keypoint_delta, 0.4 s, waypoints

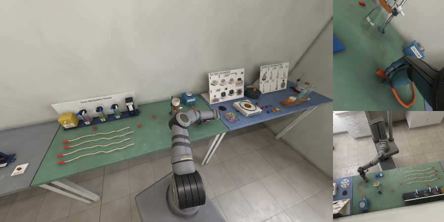R 261 698 608, 0 100 0, -41 0 91, 7, tips 13 28 105, 17 49 105, 3 46 106. Base. Camera 722, 0 68 73, 100 0 0

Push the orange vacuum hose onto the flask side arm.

R437401579497500507502500493t501519493i500489496m501495498 B500500500
